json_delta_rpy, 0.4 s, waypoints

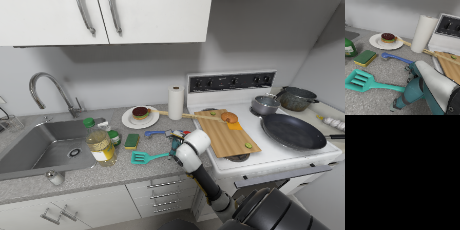R 408 -259 80, 26 36 -90, 83 -55 1, 71, tips 15 -12 123, 15 105 124, 6 43 75, -10 40 66, -22 39 60. Base. Head -33 37. Camera 70 -51 590, 66 -43 -61, -54 -84 1

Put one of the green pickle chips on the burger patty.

{"arm": {"position": {"x": 59.3, "y": -44.0, "z": 5.4}, "rotation": {"roll": -4.4, "pitch": 6.6, "yaw": 6.7}, "grip": 0.40, "thumb": {"thumb_x": -0.5, "thumb_y": 20.8, "thumb_z": -7.0}, "index": {"index_x": 0.5, "index_y": -27.8, "index_z": -16.3}, "middle": {"middle_x": 0.0, "middle_y": 0.0, "middle_z": -0.1}, "ring": {"ring_x": -0.1, "ring_y": -0.2, "ring_z": -0.5}, "little": {"little_x": 0.3, "little_y": -0.1, "little_z": 0.0}}}
